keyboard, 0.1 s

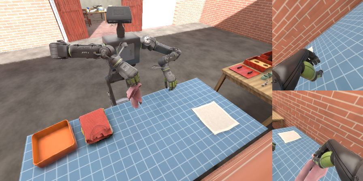R 5 442 556, 36 93 12, 69 -18 -70, 0, tips 16 37 125, 21 52 126, 3 49 124, -13 47 121, -28 49 109. L 265 675 761, 8 99 -15, -46 17 87, 26, tips 15 -26 124, 21 -67 125, 4 -68 125, -13 -68 121, -28 -70 109. Base. Camera 1607, 0 68 74, 100 0 0

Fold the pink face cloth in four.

L> x1
